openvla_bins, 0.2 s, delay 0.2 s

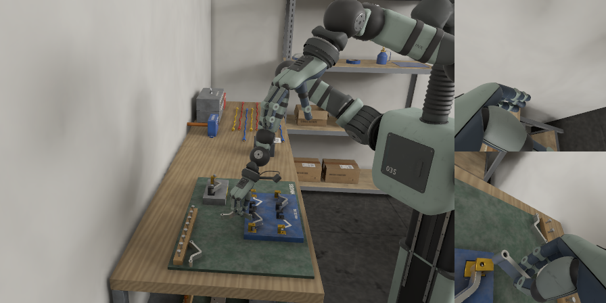R 48 207 1254, -1 93 37, -73 25 -64, 3, tips 12 30 104, 20 44 106, 5 46 105, -8 36 47. L 111 -62 685, -1 93 38, 90 -15 40, 81, tips 13 10 103, 18 -89 104, 3 -89 105, -11 -90 102. Base. Camera 1613, 2 -93 -38

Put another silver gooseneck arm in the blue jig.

133 123 140 127 154 138 0 128 128 128 128 128 128 128 128 128 128 128 128 128 128 128 128 128 128 255 128 128 128 128 128 128 128 128 128 128 128 128 128 128 128
